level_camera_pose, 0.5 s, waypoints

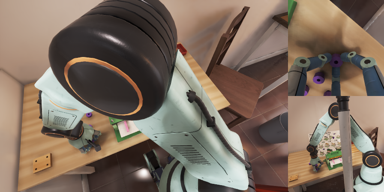R -242 622 124, 0 100 0, -89 0 -46, 22, tips 0 -19 146, 17 10 146, -17 10 146. Base. Head -22 60. Camera 642, 0 87 50, 100 0 0
R440655281500600500411500454022t500500500i500500500m500500500 B500500500 E500500

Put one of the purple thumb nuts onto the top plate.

R440652281500600500411500454006t500512494i485490491m515492493 E500499
